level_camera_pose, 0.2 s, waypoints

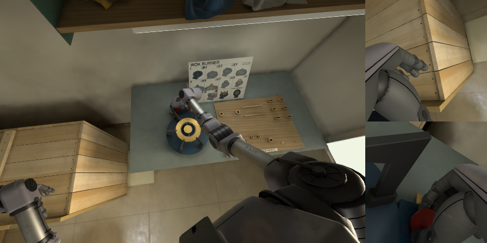R -36 851 416, 1 100 -4, -99 2 14, 25, tips 16 24 124, 22 64 124, 5 65 124, -12 43 55, -28 40 51. L -577 653 -118, 10 81 -57, 56 -52 -65, 96, tips 15 12 123, 26 -105 124, 5 -106 125, -16 -106 122, -40 -102 103. Base. Camera 905, 0 93 36, 100 0 0
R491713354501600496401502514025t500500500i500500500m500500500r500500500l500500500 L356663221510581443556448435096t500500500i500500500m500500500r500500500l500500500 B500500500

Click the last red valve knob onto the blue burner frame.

R491715353502600496401502514011t505545478i498480492m500479491l500499501 L356663220510582443556448435096
